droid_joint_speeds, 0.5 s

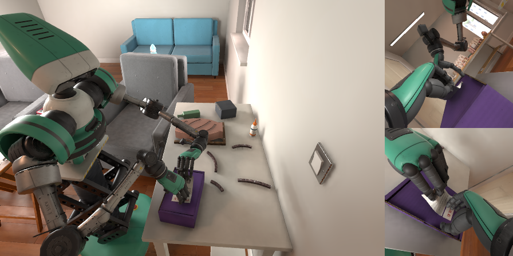R joints 40 45 -43 126 31 -96 61, 449 -150 91, -12 3 -99, 98 -15 -12, 44, tips 15 17 125, 21 74 125, 4 76 125, -12 78 122, -27 80 109. L joints 59 18 -62 62 -41 74 68, 474 -84 111, -10 -77 -63, 45 53 -72, 0, tips 15 -44 124, 21 -53 125, 3 -52 125, -12 -49 121, -27 -51 110. Torso joints 240. Base. Camera 567 -642 803, -7 79 -61, 100 7 -2

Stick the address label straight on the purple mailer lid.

[0.00, 0.00, 0.00, 0.00, 0.00, 0.00, 0.00, 0.49, 0.000, 0.000, 0.000, 0.002, 0.007, 0.000, 0.000, 0.002, 0.000, 0.000, 0.000, 0.000, 0.000, 0.000, 0.000, 0.00, 0.01, 0.01, 0.02, 0.01, 0.00, 0.01, 0.96, -0.004, 0.022, 0.003, 0.001, -0.021, 0.004, 0.000, -0.015, 0.001, 0.000, -0.015, 0.000, -0.001, -0.014, 0.000, 0.000, 0.000, 0.000, 0.000]
